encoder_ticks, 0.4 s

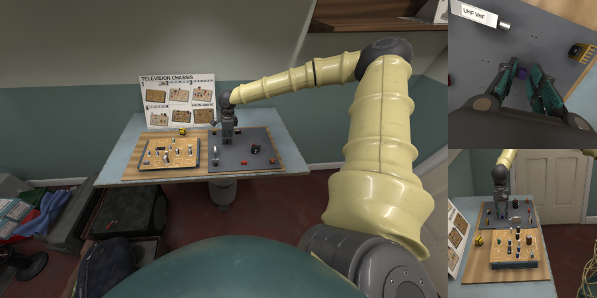R joints 121 52 44 110 -78 -64 -22, 695 -316 47, 0 1 -100, 94 -35 0, 28. Torso joints 578. Camera 124 -35 628, 63 -29 -72, -42 -91 0
3424,2641,2545,3301,1156,1315,1798,28,578

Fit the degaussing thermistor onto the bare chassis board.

3421,2640,2543,3300,1154,1319,1798,0,578
